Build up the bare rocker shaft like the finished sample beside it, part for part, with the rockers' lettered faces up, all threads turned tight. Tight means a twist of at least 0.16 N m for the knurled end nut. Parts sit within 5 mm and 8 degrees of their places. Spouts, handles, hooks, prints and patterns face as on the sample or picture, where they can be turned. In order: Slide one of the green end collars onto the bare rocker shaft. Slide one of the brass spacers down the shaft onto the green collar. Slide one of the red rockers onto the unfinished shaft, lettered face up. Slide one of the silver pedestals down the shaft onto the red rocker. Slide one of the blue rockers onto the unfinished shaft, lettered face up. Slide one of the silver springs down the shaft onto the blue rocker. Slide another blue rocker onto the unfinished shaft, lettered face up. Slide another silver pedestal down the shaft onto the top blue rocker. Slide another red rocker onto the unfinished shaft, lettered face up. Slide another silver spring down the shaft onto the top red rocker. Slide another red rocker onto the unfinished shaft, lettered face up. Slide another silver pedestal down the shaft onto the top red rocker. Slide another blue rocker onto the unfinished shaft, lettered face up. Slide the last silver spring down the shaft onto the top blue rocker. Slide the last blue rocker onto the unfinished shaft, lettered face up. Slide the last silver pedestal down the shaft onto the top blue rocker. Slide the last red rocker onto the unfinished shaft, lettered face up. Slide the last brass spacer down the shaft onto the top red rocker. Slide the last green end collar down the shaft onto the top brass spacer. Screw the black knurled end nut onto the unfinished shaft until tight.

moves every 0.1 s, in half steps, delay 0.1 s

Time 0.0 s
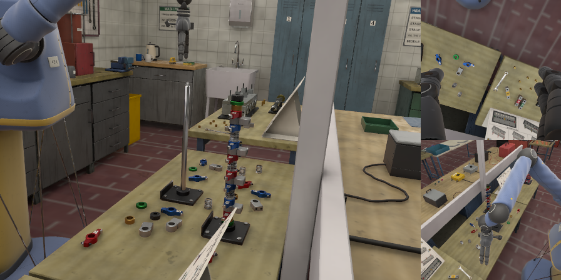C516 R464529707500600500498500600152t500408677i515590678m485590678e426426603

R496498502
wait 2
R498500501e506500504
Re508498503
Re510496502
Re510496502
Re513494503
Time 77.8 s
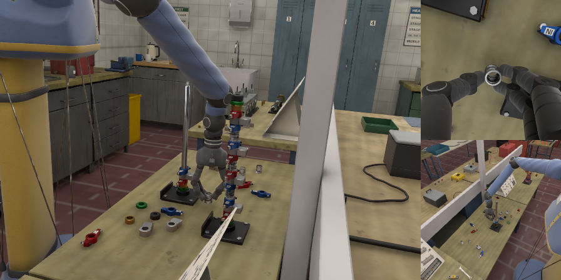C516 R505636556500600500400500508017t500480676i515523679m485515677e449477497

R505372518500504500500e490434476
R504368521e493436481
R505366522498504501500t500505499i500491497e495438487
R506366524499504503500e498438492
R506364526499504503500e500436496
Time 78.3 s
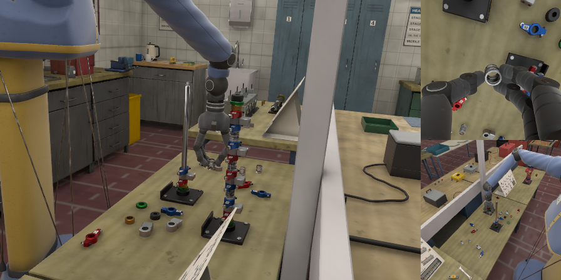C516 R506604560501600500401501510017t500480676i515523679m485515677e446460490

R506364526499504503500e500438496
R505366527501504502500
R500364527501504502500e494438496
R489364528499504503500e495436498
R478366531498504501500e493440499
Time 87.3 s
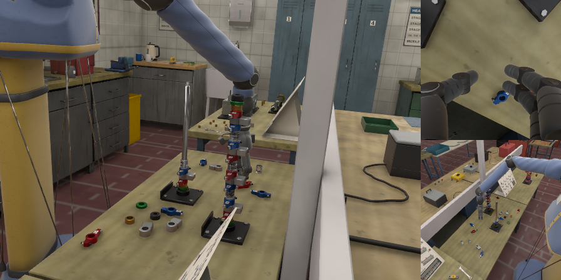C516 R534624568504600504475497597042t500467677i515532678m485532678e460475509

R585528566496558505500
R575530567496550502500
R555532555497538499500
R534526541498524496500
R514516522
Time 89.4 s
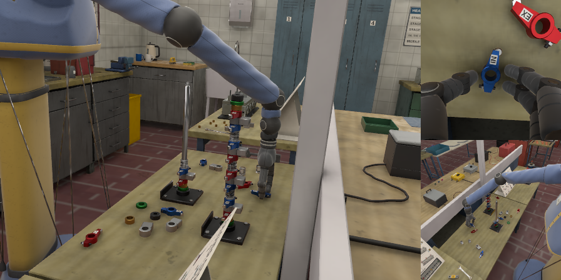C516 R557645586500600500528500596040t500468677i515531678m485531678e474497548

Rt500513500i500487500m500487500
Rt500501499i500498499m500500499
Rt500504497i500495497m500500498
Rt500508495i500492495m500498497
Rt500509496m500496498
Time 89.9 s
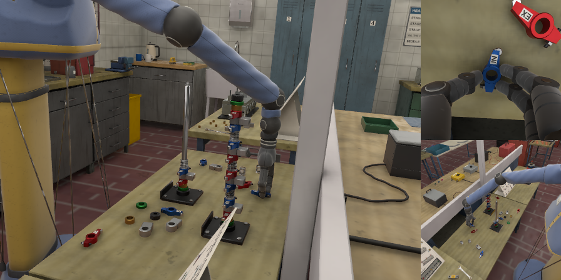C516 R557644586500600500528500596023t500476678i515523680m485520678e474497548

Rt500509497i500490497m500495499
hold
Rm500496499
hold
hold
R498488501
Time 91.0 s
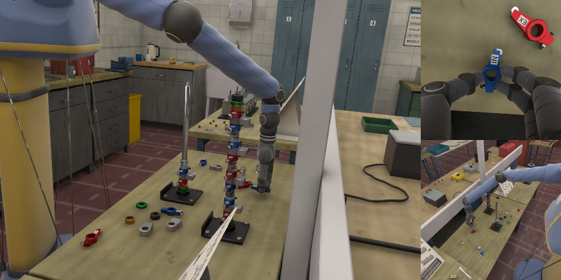C516 R556639586500600500527500596021t500477676i515523678m485519677e474493542

R441392494501462502500e488420428
R436388497501456502500e485418431
R435386500501452502500e483420437
R436388501499450503500
R434386502499446503500
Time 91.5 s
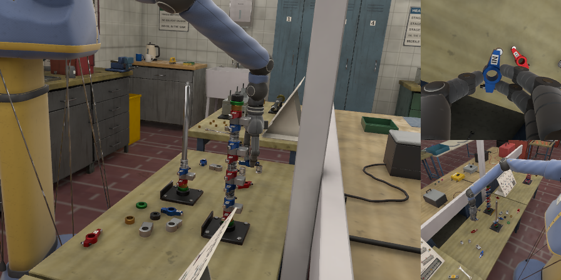C516 R541611585502600500491500600021t500477676i515523678m485519677e469471521

R435388504500446504500
R434386502500444504500e480424461
R437388503499444503500e479424463
R434386502499442503500
R432388499500444504500
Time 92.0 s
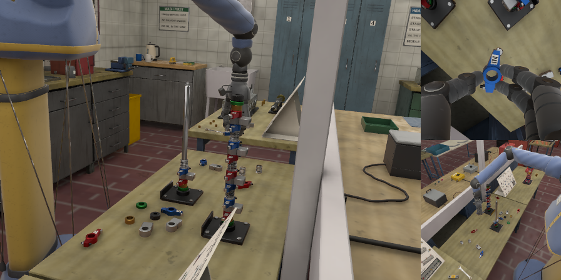C516 R524581585502600500445501583021t500477676i515523678m485519677e462450508

R429390498500444504500e464434460
R426392495499446503500e460434462
R425392493499450503500e458438461
R422396493499454503500e456448462
R421400491499458503500e454452463
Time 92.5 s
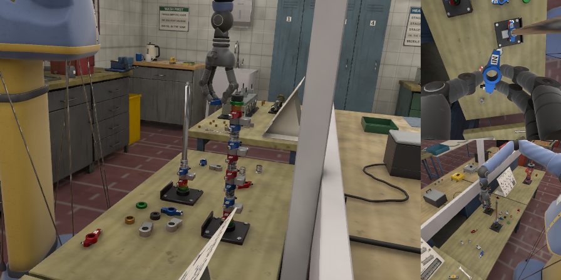C516 R506553583501600500412501547021t500477676i515523678m485519677e451433496

R423414490499462503500e453458465
R436434492499472503500e460454475
R451454496499482503500e471454488
R473476500e484468495
R490492503499496503500
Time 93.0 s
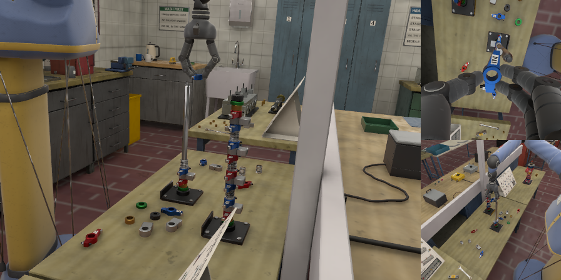C516 R489535581502600500402502521021t500477676i515523678m485519677e440420489

hold
hold
R479496490e483492488
R461498482e467476479
R462498483e469486480
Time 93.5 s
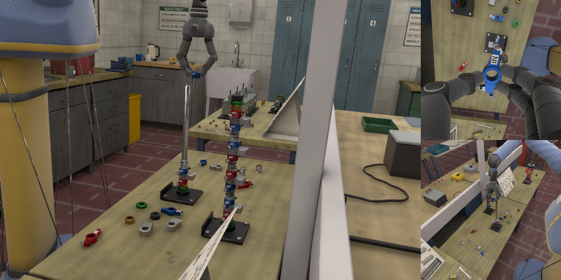C516 R486533579500600500402500518021t500477676i515523678m485519677e439417488

R472502489e480504483
R487508496e489508488
R496514502e499514494
R499520503e503516496
R499522503
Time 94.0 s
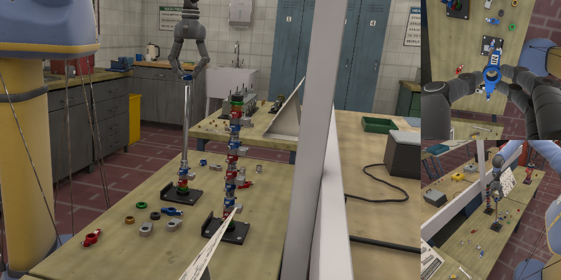C516 R480535576500600500402500518021t500477676i515523678m485519677e435415486

R496524502
R495526503
R496532502
R499538503503500501500
R498540501513500503500
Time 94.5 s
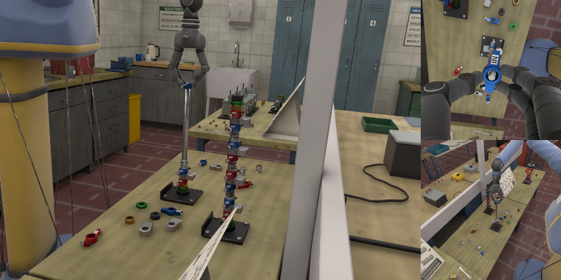C516 R480543576500600500402500518021t500477676i515523678m485519677e437420486

R498536496523500502500e446560447
R497532495532500502500
R496532493538500503500t500507498i500489496m500495498
R497532495540500504500
R498534496540500504500
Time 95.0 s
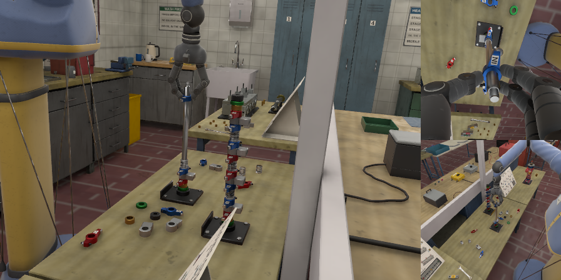C516 R481553576497598518402494517021t500477676i515523678m485518677e425433475

R500536496535500502500t500508498i500490497m500498500
R499538498528500502500
R497546499516500501500
R496560502e503526501
R499586503e522532509
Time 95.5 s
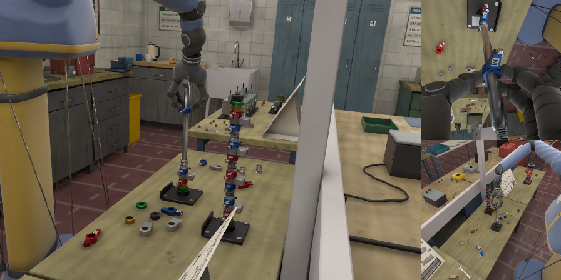C516 R481564575494589546402486514019t500477676i515523678m485515676e413444467

R497608504e531542516
R496622502e535548520
R496624502e533554521
R496604502e528548519
R496580502e522538516
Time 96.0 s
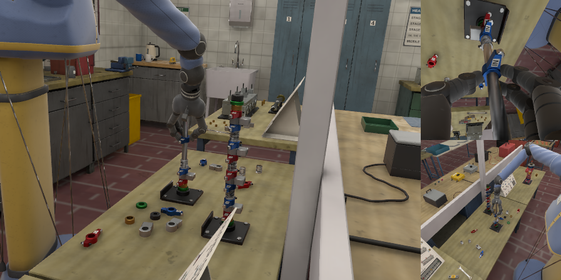C516 R481593575493588547402485513019t500477677i515523678m485515676e422455472

R497548504
R497524504
R496506502
hold
hold
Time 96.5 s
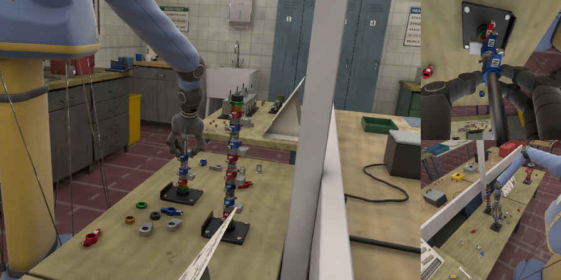C516 R481606575494588547402486514019t500477677i515523678m485515676e425461474

hold
R499498503t500504499i500495499
Rt500499500i500499500
Rt500498500i500501500m500502500
Rt500497500i500503500m500503500
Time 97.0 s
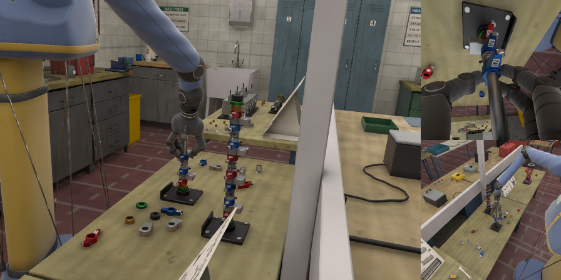C516 R481606575494588547402486514021t500476677i515524679m485515676e425461475

Rt500497499i500504499m500505500
Rt500493500i500507500m500511501
Rt500491500i500508500m500514502
Rm500512501
Ri500503500m500508501
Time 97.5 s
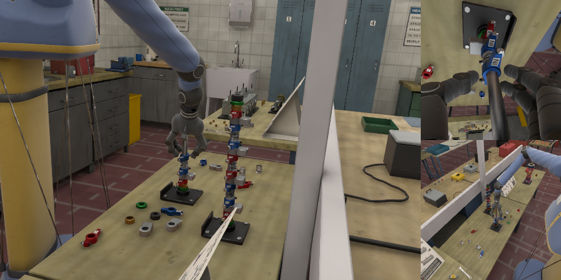C516 R481606575494588547402486514040t500467677i515532678m485528677e425461475

Rt500499500
hold
hold
R494484483
R491472460
R496466430497500499500
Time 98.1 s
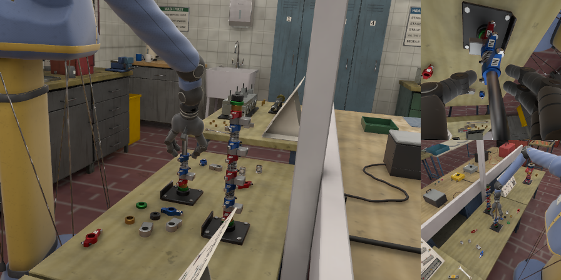C516 R481605574494588547402486514046t500465677i515533678m485533678e424461474

R513472415495502498500e452492473
R553486433493506499500e491502496
R590502470494514501500t500501500i500498500
R611514515492528502500i500499500m500499500
R604522550491544500500
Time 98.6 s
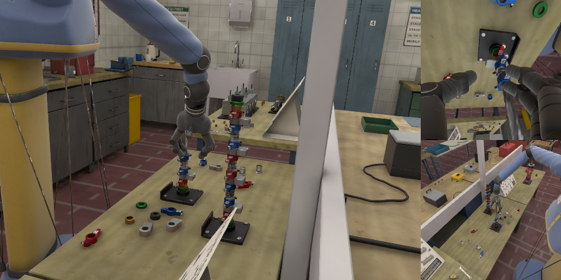C516 R490601558497590544403487519046t500465677i515533678m485533678e419459471

R592524575491554500500
R581522584491560500500e563538549
R570522594491566500500e567540556
R562524599491568500500e568544562
R555526604494568501500e573546573
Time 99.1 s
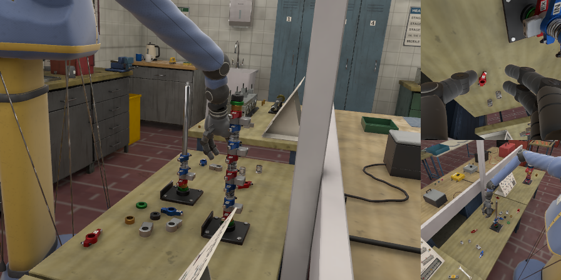C516 R515608574513593534424488563044t500466677i515533678m485532678e436468483

R547528606494570501500
R539526608495570503500
R528526612495570503500
R519526616496570505500e574558615
R510528616496570505500e572556625
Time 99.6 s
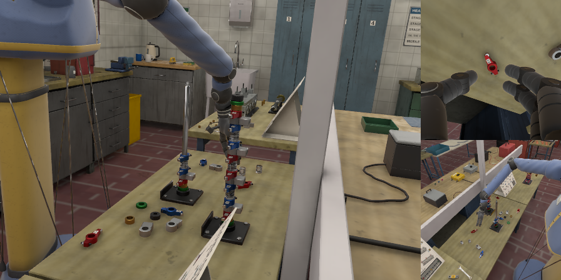C516 R528616601526595516476490597044t500466677i515533678m485532678e455481505

R501528616497568504500e564560629
R488530618497568504500e552566633
R477530617497566504500e542568636
R465532617500562504500e532566634
R451534606499556503500
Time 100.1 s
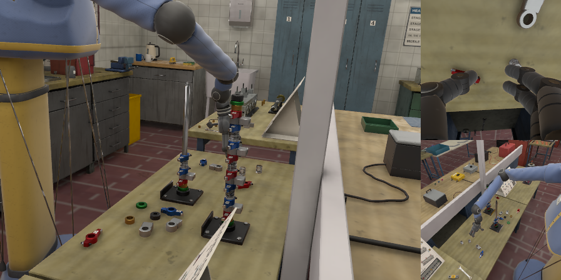C516 R527624630526597498538492592044t500466677i515533678m485532678e470496538

R444532593498548501500
R449530571500536500500
R462524544499524498500
R479514520499512498500
R493504508
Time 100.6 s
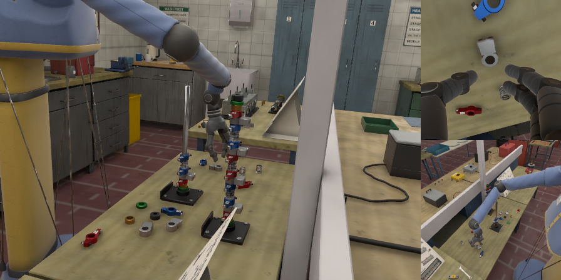C516 R515633651521597489570493571044t500466677i515533678m485532678e472511562

hold
R496498502
R496500502
R498518501500496500500
R498536501500494500500e494512505
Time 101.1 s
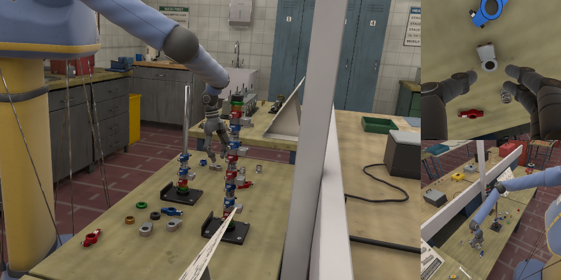C516 R515634652522597489571492570044t500466677i515533678m485532678e472512563

R497542499
R498534501500498500500
R498524501
R498514501
R498506501
